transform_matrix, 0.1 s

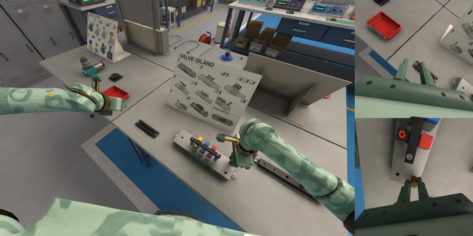R 369 -184 61, -1 0 -100, 100 -2 -1, 18. L 502 320 176, 64 1 -77, 0 -100 0, 30. Base. Camera 136 11 601, 61 9 -78, 15 -99 0
right matrix: 0.022 1.000 -0.006 0.369 1.000 -0.022 0.004 -0.184 0.004 -0.006 -1.000 0.061; gripper: 0.018
left matrix: 0.768 0.005 0.641 0.502 0.002 -1.000 0.005 0.320 0.641 -0.003 -0.768 0.176; gripper: 0.030
base: 0.000 0.000 0.000

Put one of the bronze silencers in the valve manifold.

right matrix: 0.144 0.990 0.003 0.369 0.990 -0.144 0.005 -0.184 0.006 0.002 -1.000 0.059; gripper: 0.000
